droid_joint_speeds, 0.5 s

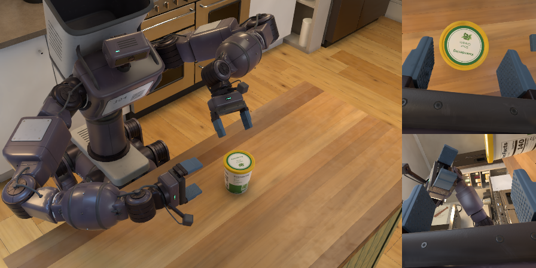R joints 89 70 -43 93 -18 45 15, 775 -133 1090, 10 100 0, 0 0 -100, 94. L joints 143 65 -85 111 -111 68 70, 748 44 1150, 73 -22 -65, -28 -96 0, 78. Torso joints 97. Camera 1380 -682 1959, -55 52 -66, 67 74 2

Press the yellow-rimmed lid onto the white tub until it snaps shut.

[0.00, 0.00, 0.00, 0.00, 0.00, 0.00, 0.00, 0.00, 0.04, 0.07, 0.04, 0.12, -0.06, 0.04, 0.07, 0.00, 0.000]
